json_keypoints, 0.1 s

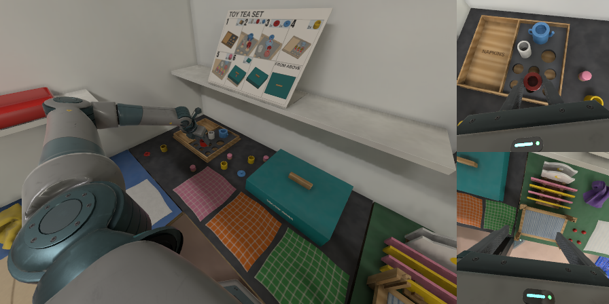R 410 -323 1147, 0 0 -100, 0 -100 0, 128. L 586 603 836, 48 11 -87, 24 -97 0, 47. Base. Head 38 42. Camera 119 52 1391, 58 46 -67, 62 -79 0
{"right": {"points": [409.9, -322.7, 1266.9, 409.7, -248.7, 1146.9, 409.6, -396.7, 1146.9]}, "left": {"points": [528.9, 589.7, 940.6, 593.9, 570.8, 836.0, 578.1, 636.0, 835.9]}, "base": [0.0, 0.0, 0.000], "head": [0.663, 0.733]}

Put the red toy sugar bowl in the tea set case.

{"right": {"points": [410.0, -322.6, 1267.4, 409.9, -248.5, 1147.4, 409.9, -396.5, 1147.3]}, "left": {"points": [562.8, 576.0, 934.5, 625.6, 550.8, 830.6, 619.0, 612.9, 830.3]}, "base": [0.2, -0.2, 0.000], "head": [0.661, 0.733]}
